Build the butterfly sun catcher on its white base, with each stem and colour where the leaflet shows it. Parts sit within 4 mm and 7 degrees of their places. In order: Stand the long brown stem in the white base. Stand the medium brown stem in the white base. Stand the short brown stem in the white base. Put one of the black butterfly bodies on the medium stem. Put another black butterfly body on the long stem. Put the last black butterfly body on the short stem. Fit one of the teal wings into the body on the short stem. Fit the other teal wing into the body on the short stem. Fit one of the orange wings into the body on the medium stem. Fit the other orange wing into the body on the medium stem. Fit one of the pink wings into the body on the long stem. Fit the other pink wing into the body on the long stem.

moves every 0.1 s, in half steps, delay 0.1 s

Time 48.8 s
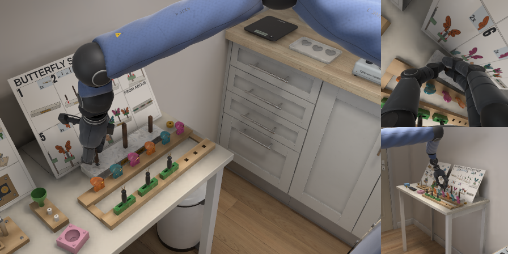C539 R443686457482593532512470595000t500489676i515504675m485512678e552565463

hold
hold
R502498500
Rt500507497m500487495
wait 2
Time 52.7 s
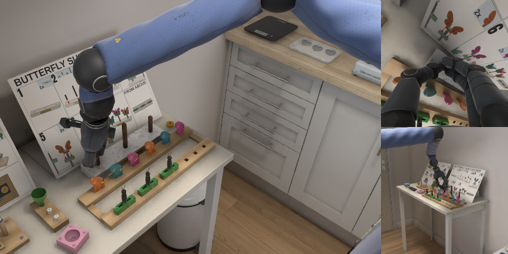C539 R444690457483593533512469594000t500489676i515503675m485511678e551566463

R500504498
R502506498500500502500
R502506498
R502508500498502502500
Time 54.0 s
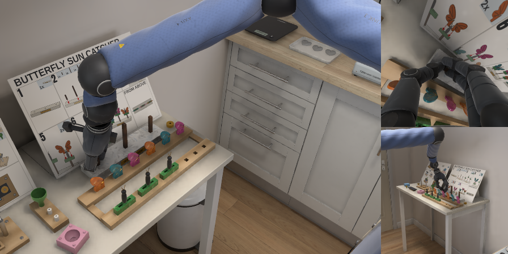C539 R444694457481593531513471595000t500489676i515503675m485511678e553569464

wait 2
Rt500506498m500487494
R500496498t500503499i500499500m500494498
Rt500499500i500501500m500501500
Rt500498500i500502500m500502500
Rt500497500i500504500m500503500
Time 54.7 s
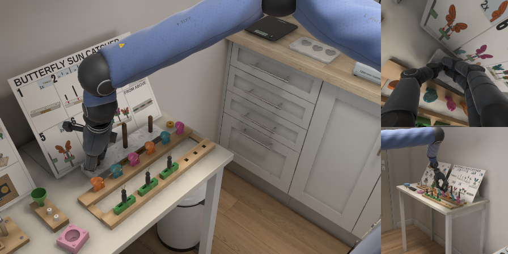C539 R444694457481593531513471595000t500487676i515504675m485513679e553569465

R501494496t500501500i500501500m500499500
R503484495t500498500i500503501m500502500
R504474491t500489500i500514502m500510500
R504470491498508502500t500485500i500517502m500513499
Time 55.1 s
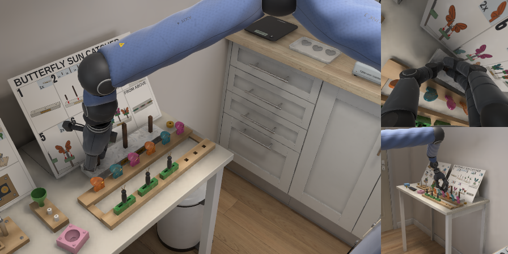C539 R444691457481593531514471595007t500483676i515509676m485516678e553567465

R506472491493520503500t500489500i500515502m500510500
R517472495487538505500t500496500i500509501
R531470496481556510500i500505501m500501500
R558466498479568514500
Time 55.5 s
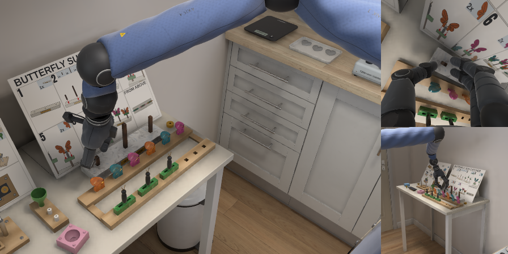C539 R447686456484594528534478592029t500473676i515524677m485526678e557567468

R580464499475576513500e558478543
R588468498475580511500e558440533
R584472497478580508500e549430521
R578476496476580505500e546436516
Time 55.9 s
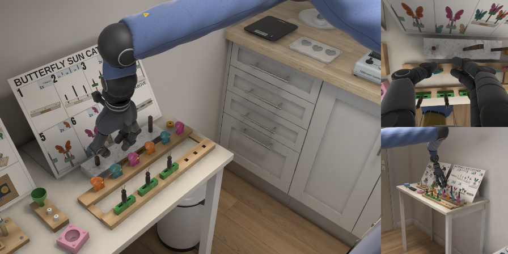C539 R463679455488597520579497561030t500473676i515525678m485526678e569558475

R574480497477584503500e548466523
R578480498477584501500e557486530
R584482499480580500500e563484532
R586490498482578498500e563492532
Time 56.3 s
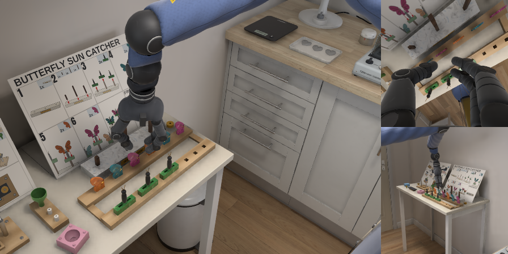C539 R480675455494599510600506504030t500473676i515525678m485526678e582551481

R580502497485578495500e550488523
R560516496485572495500e535504518
R535524497487560495500e521526517
R519530498491546496500
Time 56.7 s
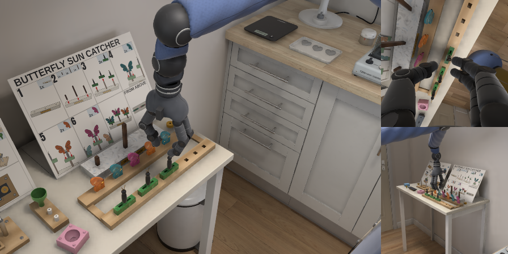C539 R495677454499600501587502451030t500473676i515525678m485526678e591551486

R506522499495532497500
R503512497497516497500
hold
hold
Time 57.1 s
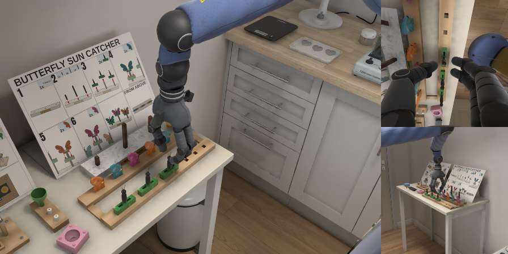C539 R497681454501600497576498435030t500473676i515525678m485526678e592555487

hold
R498498498
hold
R497498497
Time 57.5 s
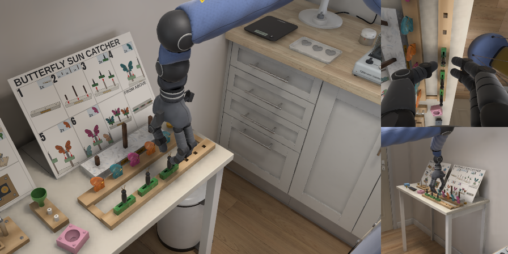C539 R497681454501600497576498435030t500473676i515525678m485526678e592555487

hold
hold
hold
R498510498
R498522498
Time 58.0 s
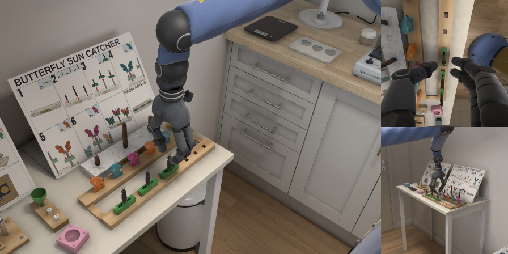C539 R496681454501600497576498435030t500473676i515525678m485526678e592556487

R498536498502500498500
R498544498
R499546496502500498500
R501542496t500504500i500496500m500496500
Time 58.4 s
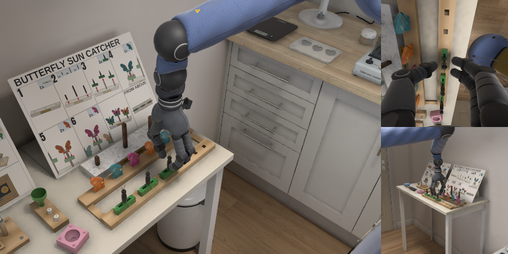C539 R496690454502600498576497435030t500473676i515525678m485526678e589562487

R501534496t500505500m500495500
R500524498i500495500m500495500
R500512498t500505500i500495500m500495500
Rt500505500i500495500m500495500
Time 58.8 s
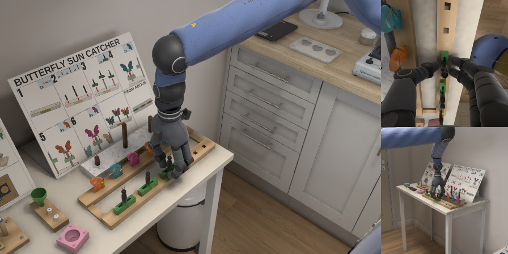C539 R496697454502600498576497435021t500478676i515521678m485521678e588566487

Rt500505500i500495500m500495500
Rt500505500i500495500m500495500
Rt500501500i500499500m500499500
Rt500504498i500497498m500497498
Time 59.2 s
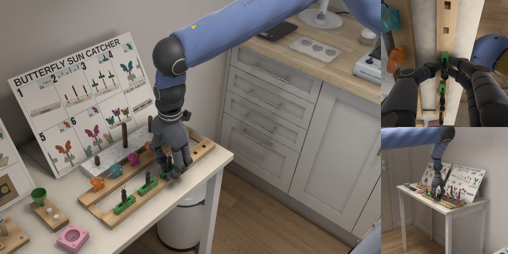C539 R496697454502600498576498435013t500481677i515517678m485517678e588566487

Rt500509496i500494497m500493497
Rt500512495i500492497m500491497
Rm500491497
Ri500492497
hold
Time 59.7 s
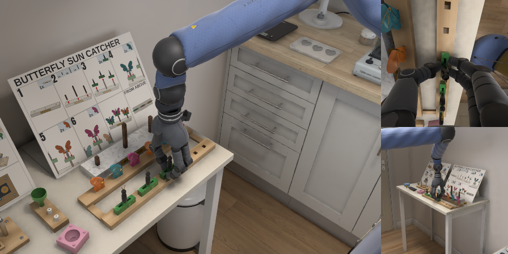C539 R497697454502600498576498435011t500483676i515516677m485516678e588566487

hold
R500496498
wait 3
R503498495
R508498491
R511498488500502500500
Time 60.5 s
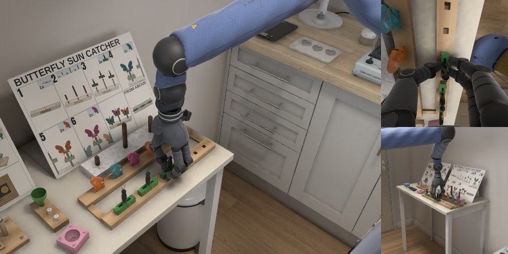C539 R497697454502600498576498435011t500482676i515516677m485516678e588566487

R511498486
R511498486
R511498486
R511498486498502498500e500498500
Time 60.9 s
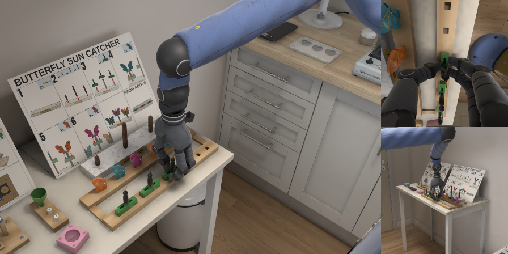C539 R499697452501600499575498434011t500482676i515516677m485516678e590566488

R511498488
R504498493
R499496496
R498488498
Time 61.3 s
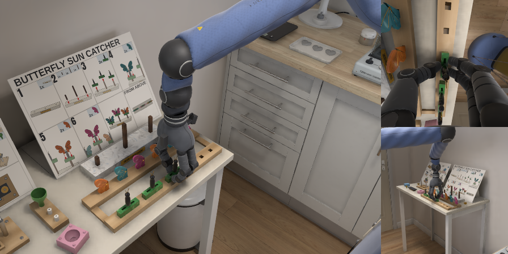C539 R500697451502600498574497433011t500482676i515516677m485516678e590565488

R498476498
R498464502
R494454509
R483448531
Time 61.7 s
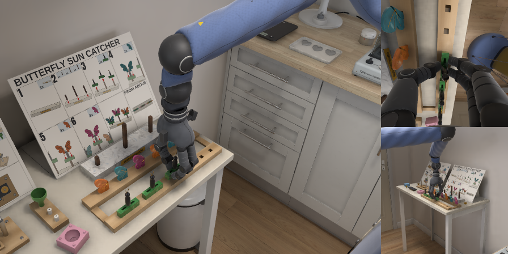C539 R500692452502600498575497433011t500482676i515516677m485516678e591561488

R472450555
R466456573
R462466582e486480489
R459474585500498500500
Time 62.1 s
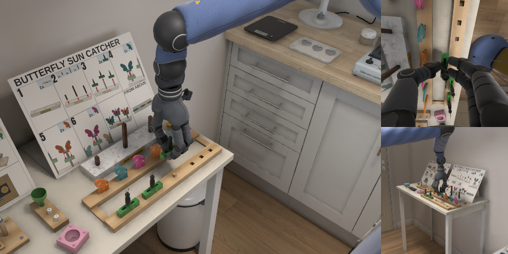C539 R494682465503600497575496433011t500482676i515516677m485516678e590556487

R460478583
R461480586
R461480586
R463484578
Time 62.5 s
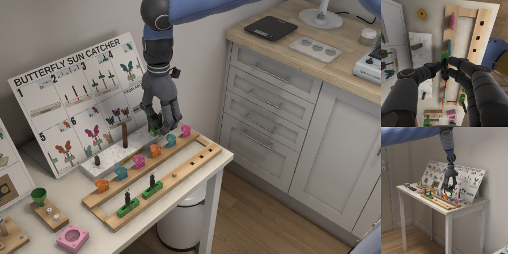C539 R486678484503600496575495434011t500482676i515516677m485516678e586555484

R467490567
R478498546
R486504526
R496504511
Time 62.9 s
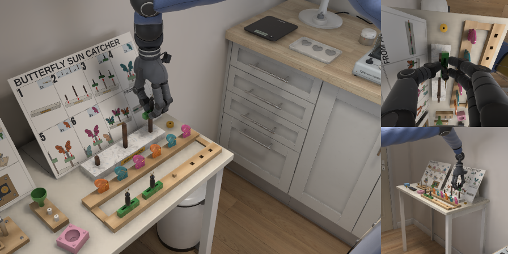C539 R480677497503600496575495434011t500482676i515516677m485516678e580556482

R500500500502498498500
hold
R499496496502500500500
hold
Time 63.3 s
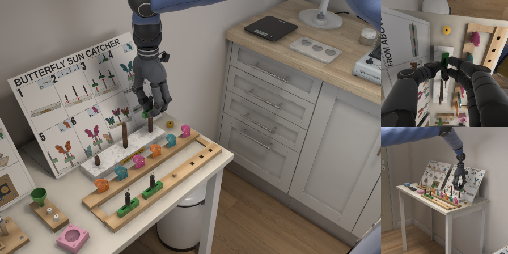C539 R480678498503600497576496435011t500482676i515516677m485516678e580556481

hold
R499502496
R497504495
R497504495
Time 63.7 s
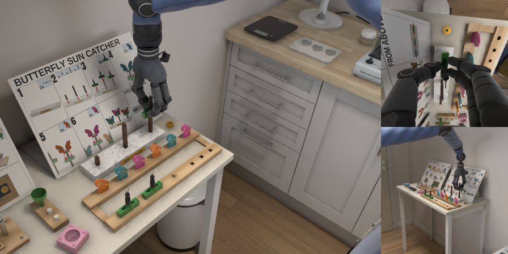C539 R480678498503600498576496435011t500482676i515516677m485516678e580557481

R497504495
hold
hold
hold
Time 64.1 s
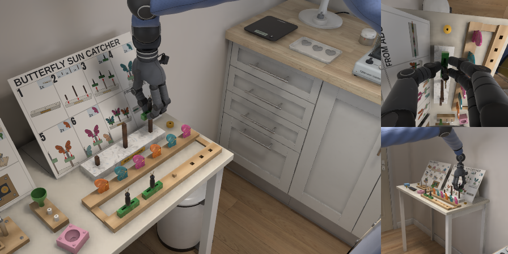C539 R479679497503600498576496435011t500482676i515516677m485516678e579557481

hold
R498500498
R498502498
R499504496
R501504496
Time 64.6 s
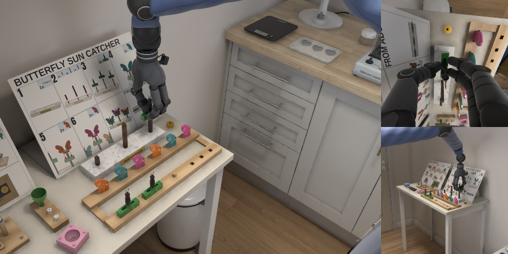C539 R479680497503600498576496435011t500482676i515516677m485516678e579558481

R501504496
R500504498
R500504498500500502500
R500506498497498503500
